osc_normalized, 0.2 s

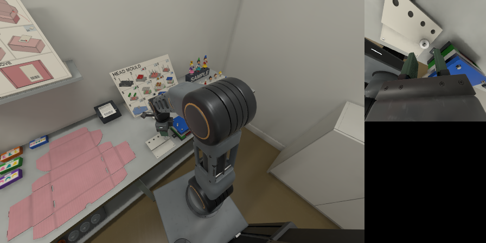R 400 37 85, -1 -2 -100, 86 -51 0, 38. Base. Head -27 49. Camera 9 132 611, 58 -30 -76, -45 -89 0

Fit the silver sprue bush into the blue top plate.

[-0.001, 0.020, -0.131, 0.017, -0.005, -0.010, 0.19, 0.000, 0.000, 0.000, 0.000, 0.000]
